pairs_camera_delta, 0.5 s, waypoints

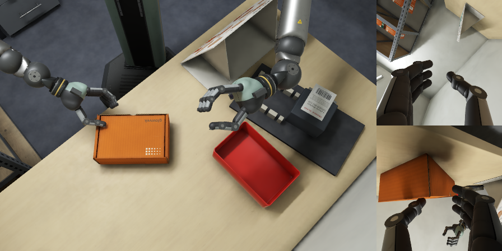R -266 -40 1011, 80 47 38, 38 -88 30, 54, tips 0 -37 145, 23 34 147, 0 34 147, -23 34 147. L 54 -23 735, -85 46 -27, 43 89 16, 29, tips 0 24 145, 23 -22 146, 0 -22 147, -23 -22 147. Base. Camera 1838, -1 -35 -94

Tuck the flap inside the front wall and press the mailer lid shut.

R: position x=-6 y=-8 z=-32 rotation rx=+0.8 ry=-0.3 rz=+0.3 grip=-19 thumb thumb_x=+0 thumb_y=+14 thumb_z=-2 index index_x=+0 index_y=-8 index_z=-1 middle middle_x=+0 middle_y=-8 middle_z=-1 ring ring_x=+0 ring_y=-8 ring_z=-1 | L: position x=+0 y=+2 z=+1 rotation rx=+0.1 ry=+0.0 rz=+0.0 grip=-1 thumb thumb_x=+0 thumb_y=+0 thumb_z=+0 index index_x=+0 index_y=+0 index_z=+0 middle middle_x=+0 middle_y=+1 middle_z=+0 ring ring_x=+0 ring_y=+1 ring_z=+0 | base forward=+0 left=+0 turn_left=+0.0
